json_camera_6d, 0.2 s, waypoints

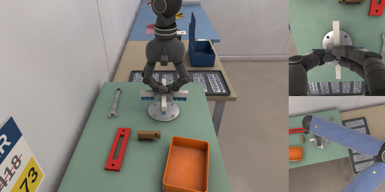R 64 -19 663, 4 81 59, -98 -7 17, 0, tips 0 -12 159, 15 -2 155, -15 15 162. Base. Camera 1360, -5 -80 -59
{"arm": {"position": [0.064, -0.019, 0.663], "rotation": [-0.179, 0.587, -0.789, -0.983, -0.075, 0.167], "gripper": 0.000, "thumb": [0.000, -0.012, 0.159], "index": [0.015, -0.002, 0.155], "middle": [-0.015, 0.015, 0.162]}, "base": [0.000, 0.000, 0.000]}

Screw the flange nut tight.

{"arm": {"position": [0.062, -0.020, 0.664], "rotation": [-0.153, 0.588, -0.795, -0.987, -0.051, 0.152], "gripper": 0.000, "thumb": [0.000, -0.014, 0.159], "index": [0.015, 0.000, 0.155], "middle": [-0.015, 0.016, 0.162]}, "base": [0.000, 0.000, 0.000]}
